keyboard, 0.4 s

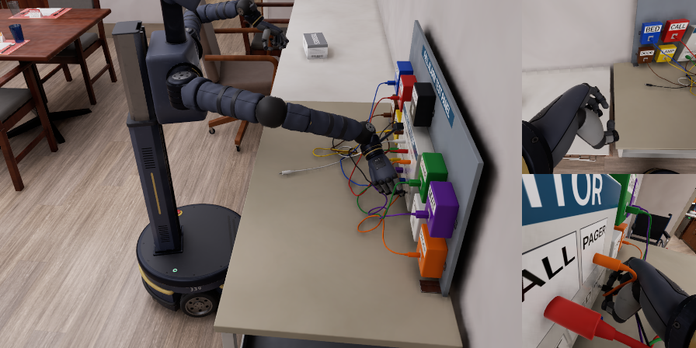R 390 887 1145, 48 85 -22, -9 -21 -97, 1, tips 17 34 106, 20 56 109, 6 45 62, -10 43 56, -22 42 51. L 36 716 1932, 10 87 -49, -98 0 -19, 13, tips 17 -27 107, 17 -67 107, 6 -43 74, -10 -40 66, -21 -39 59. Base. Camera 941, -2 57 82, 100 4 0

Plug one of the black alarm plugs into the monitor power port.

R> a2 x1 thumb 0 1 -1 index 0 -1 -1 L> x1
